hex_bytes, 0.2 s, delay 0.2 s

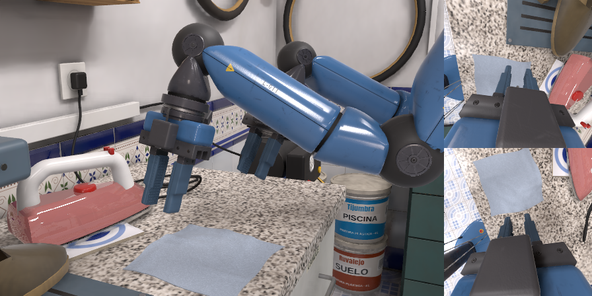R 54 229 796, -39 85 -34, -80 -13 59, 28. L -90 225 621, -25 95 -16, -85 -14 51, 29. Camera 1208, 0 23 97, 100 1 0

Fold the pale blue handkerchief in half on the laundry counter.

82F80686081E7F47AEB3982677C8498207C07CAAFA
